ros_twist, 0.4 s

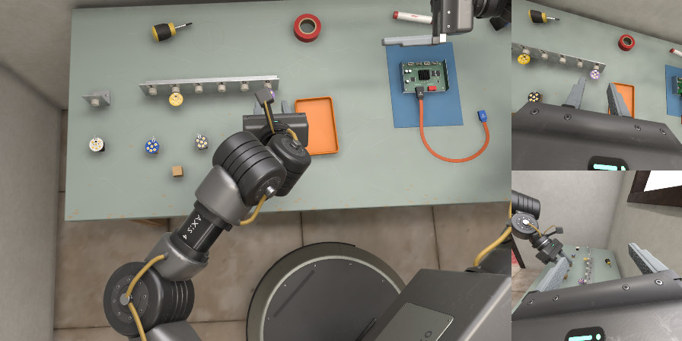R 456 -437 324, 71 70 -7, 67 -65 36, 110. L 514 -232 139, 49 -48 -72, -70 -71 -1, 40. Camera 349 -4 964, 12 -14 -98, -74 -67 0

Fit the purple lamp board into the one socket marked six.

finished: true
